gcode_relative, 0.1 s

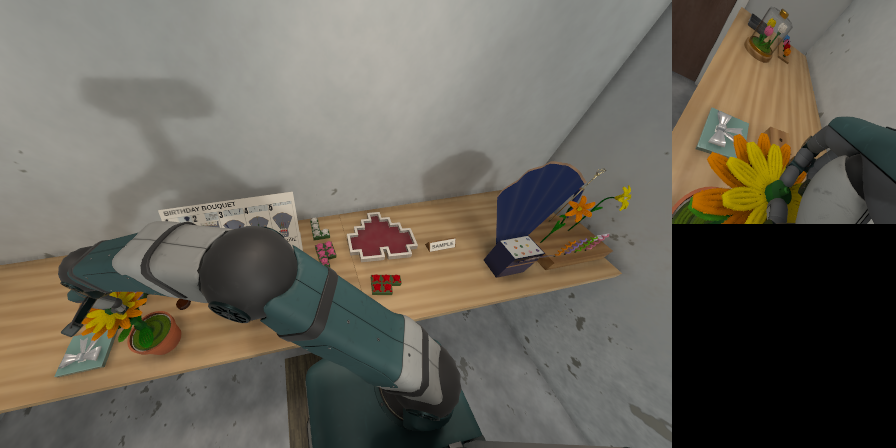R 342 632 236, 0 0 -100, 43 90 0, 7, tips 18 30 106, 19 60 108, 7 43 70. Base. Head -12 49. Camera 17 158 797, 65 -13 -75, -20 -98 0

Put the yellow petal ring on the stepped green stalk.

G91 G1 X0.2 Y0.9 Z1.8 A0.0 B0.0 C0.0 S10.3
M100 (thumb) -0.6 -2.2 0.2
M100 (index) -0.1 3.1 0.1
